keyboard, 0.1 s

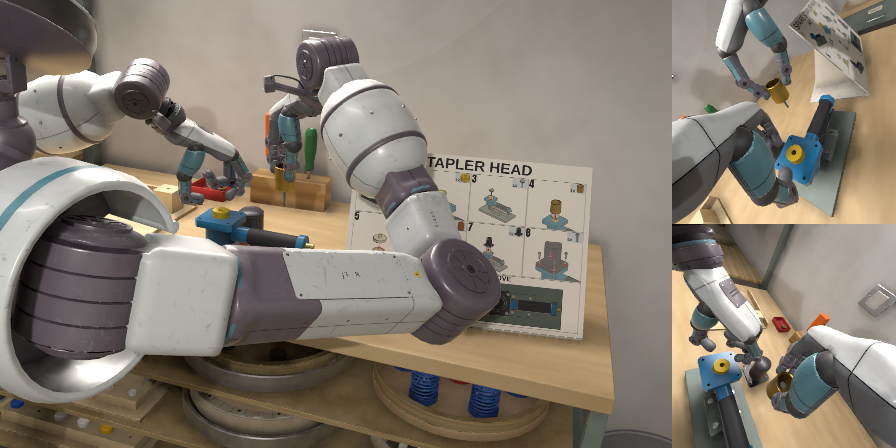R -74 389 1272, -3 100 2, -37 -3 93, 32, tips 22 31 153, 34 82 156, 9 83 155. L -207 462 1255, 3 100 0, -86 3 -51, 25, tips 24 -27 133, 25 -89 135, 9 -54 93. Base. Camera 594, 2 37 93, 100 -6 0

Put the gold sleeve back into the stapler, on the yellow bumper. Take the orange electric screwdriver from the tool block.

R> a21 r6 s5 e1 x15 L> a17 f1 w11 q2 l3
